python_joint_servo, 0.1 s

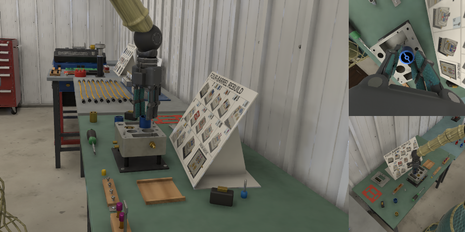R joints 149 18 12 115 -34 -41 -16, 662 -235 149, 0 -1 -100, 70 -72 0, 35. Torso joints 587. Base. Camera 447 -1247 413, 29 92 -26, 96 -28 6
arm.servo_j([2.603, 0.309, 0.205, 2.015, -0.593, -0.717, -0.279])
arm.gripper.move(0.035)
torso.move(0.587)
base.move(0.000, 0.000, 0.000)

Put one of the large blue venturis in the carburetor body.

arm.servo_j([2.578, 0.301, 0.196, 2.021, -0.602, -0.681, -0.274])
arm.gripper.move(0.000)
